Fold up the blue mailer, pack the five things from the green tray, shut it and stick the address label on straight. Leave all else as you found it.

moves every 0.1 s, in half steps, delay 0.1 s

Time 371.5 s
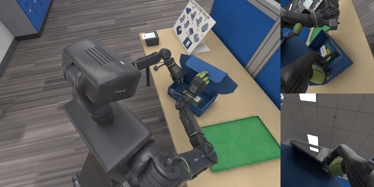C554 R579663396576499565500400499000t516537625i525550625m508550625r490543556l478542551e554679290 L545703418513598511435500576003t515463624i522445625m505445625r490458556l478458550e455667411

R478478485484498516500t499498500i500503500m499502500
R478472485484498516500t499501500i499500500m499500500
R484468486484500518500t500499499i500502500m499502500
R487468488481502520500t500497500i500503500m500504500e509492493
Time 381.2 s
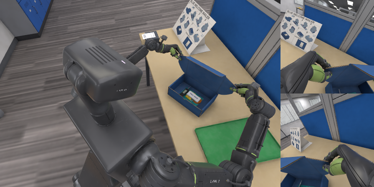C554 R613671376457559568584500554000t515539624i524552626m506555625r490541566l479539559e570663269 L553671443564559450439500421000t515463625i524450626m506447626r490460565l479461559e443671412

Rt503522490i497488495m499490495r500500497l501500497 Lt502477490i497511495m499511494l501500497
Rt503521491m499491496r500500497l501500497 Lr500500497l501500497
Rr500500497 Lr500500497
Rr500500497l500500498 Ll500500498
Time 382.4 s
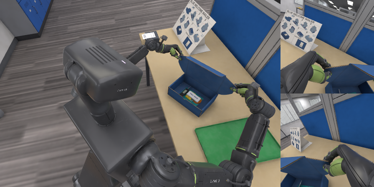C554 R613671376457559568584500554000t515540624i525551625m506554625r490542556l478541552e570663269 L553671443564559450439500421000t515462624i524450625m507448625r490459557l478459552e443671412

R489498493504516502500 L491498493498484498500r500499499l500499499
R480500485508530503500 L484500482497470494500
R474500483512534503500 L481500476495466489500
R471500486512534503500 L483500474495466489500
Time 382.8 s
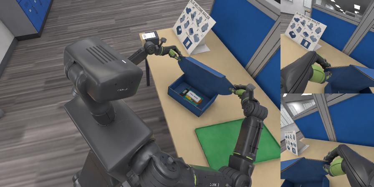C554 R611671374469555578593499538000t515540624i525551625m506554625r490542556l478541551e567667262 L550671440574555462454500411000t515462624i524451625m507447625r490458556l478458551e438677408

R473500491512534503500 L487500474495466489500
R471500492511534505500 L489500473495466489500m498512494r500499500
R468500496512534503500 L494502469495466489500
R466498500514534502500t505520492i495488495m499489495r500501499l500501499e449556520 L496502465497468488500
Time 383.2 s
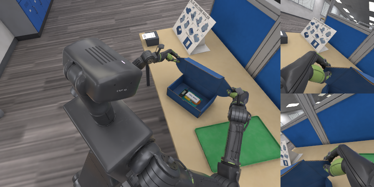C554 R607672371490548587599499512000t514541623i525551625m506555625r490542556l478541551e559677260 L548672437586548482479501402000t514461624i524450625m505446626r490457556l478458551e438687397

R463498504516532502500 L498502464498468486500t506480492m500513493
R461498505516532500500 L501502462498468486500e532540419
R461500509514534500500 L505502460497466488500i496512495e533530427
R460498513512534499500t505518492i498485493 L509502459499466490500m500510495e534522438
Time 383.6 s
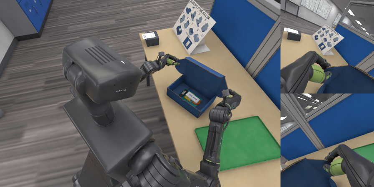C554 R601672371513539591599499486000t514541623i522553626m506554625r490543555l478542550e546689267 L547672431592539504505500400000t515461624i525449626m506448624r490457556l478458551e442695382

R460498515510534499500 L511502459501466492500e537514444
R459498519508536499500e442524562 L515502458501466494500t503479491i495514494e542508451
R459498525504536500500t505520492m500493497e462510564 L521500456501466494500e549500458
R460498527502534500500e474500561 L525500457500466496500m499508497e552494468
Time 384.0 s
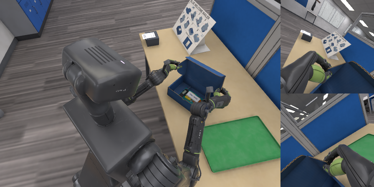C554 R594672374537535586592500460000t515540624i523553626m506552624r490543555l478542550e534695280 L549672424589535529531500405000t516462624i525448626m507449624r490457556l478458551e451697371

R458506515502524498500e486500535 L513508455500476498500e530496483
R456518499502512498500t503522491m500495498e498502498 L495522455500488500500e496502498
R456532485500504500500e510502469 L481536457e468506514
R458544479e507504459 L475548461e454504529
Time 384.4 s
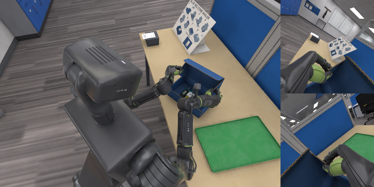C554 R587676372550533580585499448000t516539624i523554626m507553625r490543555l478542550e533695280 L547675417585533541544500410000t517462624i525448626m507449625r490457556l478458551e451697370

R466554482500496502500e491510459 L476560467498502504500e452504527
R471560486e482512462 L479568473e457508509
R477566489 L482572480e459510493
R481564492 L488568484498504504500e463510490
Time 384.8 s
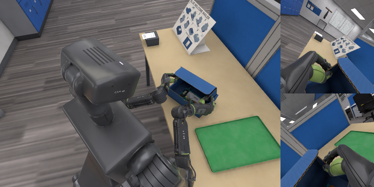C554 R581688367550532581585500447000t516539624i524554626m507553625r490543555l478542550e530698271 L541687412585532542544500410000t518462624i525448626m507449625r490457556l478458551e441699372

R488542497 L495548489t500479491i495516493
hold
R495504507
Lt497477491m499506497
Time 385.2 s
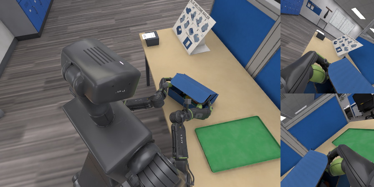C554 R580692366549532581585500448000t516539624i524554626m507553625r490543555l478542550e528698269 L540692411585532542544500410000t519463624i528449626m507450625r490457556l478458551e438700371

hold
Rt502515494i498489496m499496498 Lt498484494i493511495m499504497
Rt500504499i499497499m500499500 Lt499495498i498503499m500501499
Rt500499500i500501500m500501500 Lt500501500i501499500m500499500
Rt500497500i500503500m500504500 Lt500504500i501497500m501497500
Rt500495500i500506500m500506500 Lt500505500i500494500m500493500
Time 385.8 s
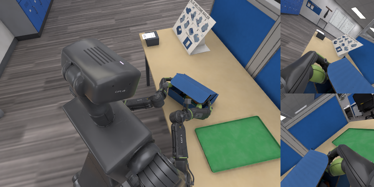C554 R580693366549533581586500448002t516538625i524556627m507554625r490543555l478542550e528698269 L540692411585533541544500410001t519464625i529447626m506449625r490457556l478458551e438700371

Rt499490500i499512500m500511500r500499502l500499501 Lt498511500i497485499m500486500r500500503l500501501
Rt499493500i499509498m500508500r500498506l501498505 Lt497506500i495483499r500501504l501502505
Rm500506500r500499505l501497505 Lt497502500i495489498r500504505l500502504
Ri500501498m500502501r500499507l501498506 Li497500500m500498501r500502506l501502506
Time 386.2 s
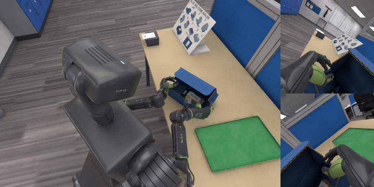C554 R580693367548534581586500449021t515530624i523569626m506564625r490541559l478540553e528698269 L541693410585534540543500410024t517473625i525431625m507436625r490458559l478460554e439700371

Ri500499499 Lt499498500i499506500r500500504
Ri500497499m500499500r500499504l500501503 Lt499499500r500499503l501500504
Rr500500502l500500502 Lm500501500r500500502l500500502
R498498498i500496500
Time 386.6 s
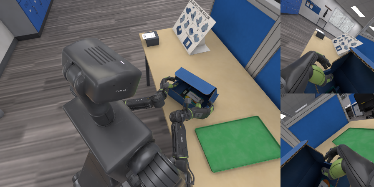C554 R580693367548534581586500449022t515529624i524569624m506565625r490540565l478539558e528698269 L541693410585534540543500410021t516471625i524435625m507435626r490459565l479461559e439700371

Ri500495500r500500501
hold
Ri500495500
hold
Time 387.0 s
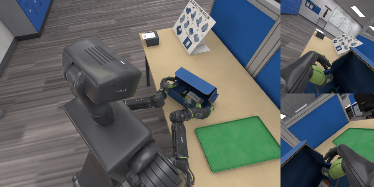C554 R580693367548534581586500449020t515529624i524565625m506564625r490540566l478539559e528698269 L541693410585534540543500410020t515471625i524436625m507436625r490460566l479461559e439700371

hold
R498498500i499497500
hold
R495496495t500495500i499503500m500505500 L493498495t500505500i500495500m500495500
R480494481i500505500 L478494483
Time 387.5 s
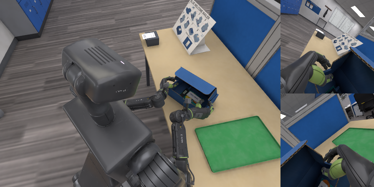C554 R580693367548534581586500449021t515528624i523564626m506565625r490540566l478539559e528698269 L541693410585534540543500410022t515472625i524435625m507435625r490460566l479461559e438700371

R468490462i500505500 L459488473
R470486444 L443484475
R482482431e497496437 L429482487e439500505
R496480415e508488420 L417478506e423492517
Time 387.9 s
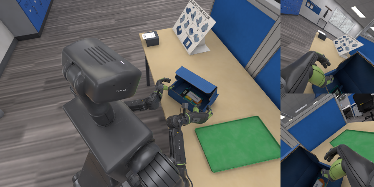C554 R574690356548534581586500449029t515524624i523569626m506569625r490540566l478539559e526699258 L529691406585534540543500410030t515476625i524431625m507431626r490460566l479461559e428701370

R509478410498500500500t500494500i500507500m500507500e513478411 L411478518500502502500e413486524
R513474429494494499500t500482500i500519500m500519500 L422478525502508504500e415476534
R511472457488486499500t500471500i500529500m500529500 L444480530501516508500e426468547
R512470487482478498500t500472499i500529499m500530500 L466482532502522514500e438458561
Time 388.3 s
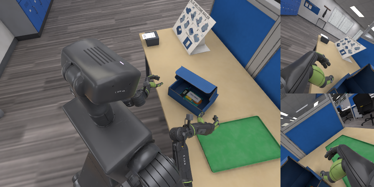C554 R576685340544538582589497454064t515508625i523587626m507587626r490540566l478539559e531693242 L512686410586537535537502407030t515476625i524431625m507431626r490460566l479461559e410696377

R511468507478474495500t500480498 L482484534504528519500
R512470514476474495500 L488486537504530521500
R512470514474474495500 L488486535502530520500
R510468513474472495500i500501500 L488484533502532520500
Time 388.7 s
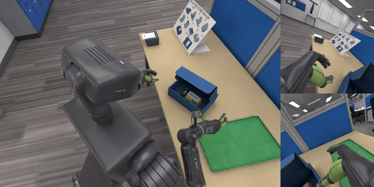C554 R578679343529551581596488473096t515488623i523605624m507606625r490540566l478539559e543685239 L509684417585549517515508401030t515476625i524431625m507431626r490460566l479461559e399683393

R510468513476472495500 L488484531504528519500
R510468513476472497500 L492490519503516510500
R510468513476472497500
R510468513476472495500
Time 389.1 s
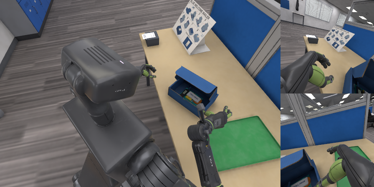C554 R580673346514564575598482497096t515488623i523606624m507606625r490540566l478539559e555675240 L507682421582556507501510401030t515476625i524431625m507431626r490460566l479461559e393672401

R510468513476472495500e551446508 L500498498500500500500
R510468513476472495500
R510468515476472495500
R508468515474472497500
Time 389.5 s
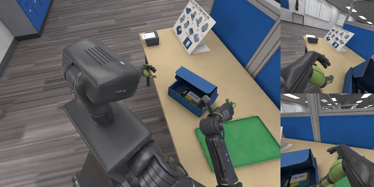C554 R582666349502577564596480521096t515488623i523606624m507607625r490540566l478539559e565665242 L507682421582556506501510401030t515476625i524431625m507431626r490460566l479461559e393673401

R508468515474474497500
R508468515476474495500
R508468515476472495500
R510468515476472495500
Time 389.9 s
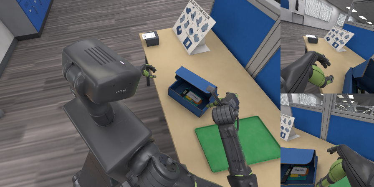C554 R583660352492587548588484544096t515488623i523606624m507607625r490540566l478539559e571656249 L507682421582556507501510401030t515476625i524431625m507431626r490460566l479461559e393673401

R508470515480474496500
R503482508488486499500
R500492500496496500500
hold
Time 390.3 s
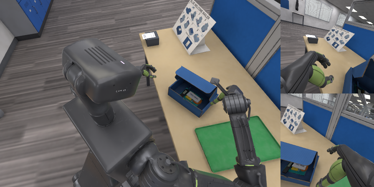C554 R584657354488592538582488556096t515488623i523606624m507607625r490540566l478539559e574652254 L507682421582556506501510400030t515476625i524431625m507431626r490460566l479461559e393673401

hold
hold
R498498500
hold
hold
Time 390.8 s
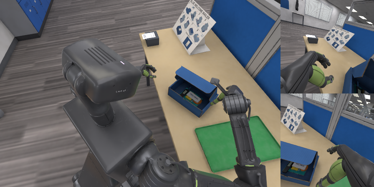C554 R584656354489592538582487556096t515488623i523606624m507607625r490540566l478539559e574652254 L507682421582556507501510401030t515476625i524431625m507431626r490460566l479461559e393673401

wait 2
Ri499500500m499500500r500500504l501500502
Ri498500500r499503528l502496514
Rm498500500r497530552l499512540
Rm498500500r497558549l493544546
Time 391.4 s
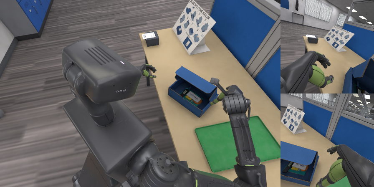C554 R584656354489592538582487555096t515488623i522606624m506607625r490539584l480535569e574652254 L507682421582556506501510401030t515476625i524431625m507431626r490460566l479461559e393673401

Ri499500500r499557526l491566527
Rr500539504l492554503
Rr500517498l499525494
Rt500502501i500499501m500499500r500505499l501504498 Lm500499500
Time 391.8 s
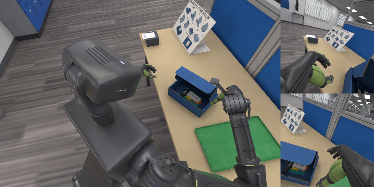C554 R584656354489592538582487555096t515488623i521606624m504606625r488602622l470600605e574652254 L507682421582556506501510401030t515476625i524431625m507431626r490460566l479461559e393673401

R487494523492498497500t500516501i500488501m500488500r500490499l502491504 L508500503503508504500t500507500i500493500m500493500
R471490561479494493500i500487501l501492504 L519500508509520509500e503470527
R459486588469490490500t500512501i500487501m500489500r500489500l500494503 L526502515513528512500
R454484595467488490500i500496500m500490500l500498501 L526502519513532512500
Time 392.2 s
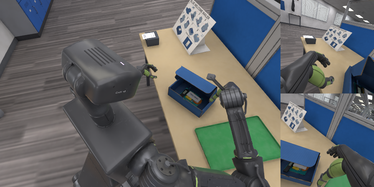C554 R580655362490595528580491559078t515501624i521593625m504596625r488595621l472594607e576649272 L510682422580560501491514401042t515482625i524425625m507425626r490460566l479461559e394668405

R453486593469490490500i500496500m500495500r500494500l500496501 L526500517513532512500
R453486589469490490500t500500498m500495500 L527498513515530512500
R452490583475492491500t500499500i500497500l500498501e468450615 L529498512514530514500
R446500578483494494500t501515500i500489500m500493499e465458592 L529498512512532514500
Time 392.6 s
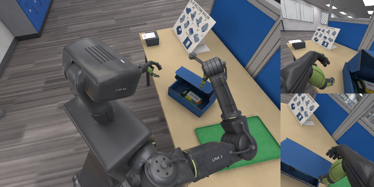C554 R571653382495600503575502567069t515504625i521588626m504588625r488588621l472590609e571639301 L516684426573568490467522408044t515483625i524424625m507424626r490460566l479461559e397661412

R441510571t500502500i500499500m500499500e465464574 L529498512513532512500
R437514569498500498500t501515499i500493500m500496500e462474564 L529498514515530512500
R454512549t500494499i500505500m500503500 L529498514514530514500
R480506520 L529500512512530514500
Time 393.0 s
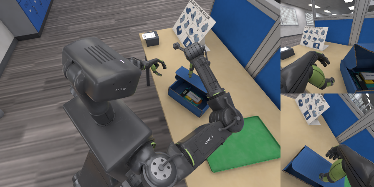C554 R558656398497600496573505568054t515514625i521582626m504584625r488588621l472590609e563633315 L523684429562576481444526421044t515483625i524424625m507424626r490460566l479461559e403654418

Rm500503500 L531500510513530512500
L531498510515530512500
L531498512515530512500
L529500512515530512500
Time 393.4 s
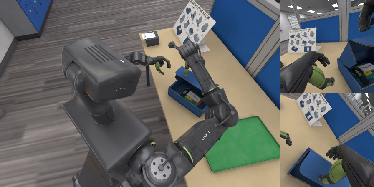C554 R557657399497600497574504567065t515506624i521587626m504587625r488588621l472590609e563633315 L529685432550584476426527439044t515483625i524424625m507424626r490460566l479461559e412649423

L533502512515530512500
L541504511513530512500
L552508506513532506500
L560516503515532496500
